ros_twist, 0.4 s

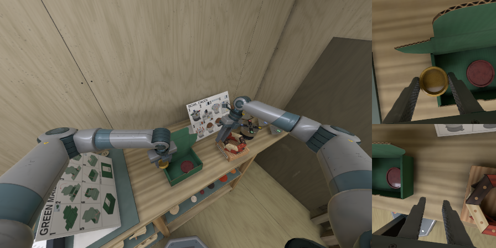R 623 -273 181, -9 29 -95, 29 -91 -31, 34. L 517 78 151, 18 9 -98, 40 -92 -1, 57. Base. Camera 140 -10 773, 74 -7 -67, -10 -99 0

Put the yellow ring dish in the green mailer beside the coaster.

right_twist: {linear: {x: 0.000, y: -0.002, z: -0.001}, angular: {x: 0.00, y: 0.00, z: 0.00}}
right_gripper: {position: 0.034}
left_twist: {linear: {x: 0.069, y: -0.092, z: -0.066}, angular: {x: 0.01, y: 0.00, z: 0.00}}
left_gripper: {position: 0.049}
cmd_vel: {linear: {x: 0.000, y: 0.000}, angular: {z: 0.000}}
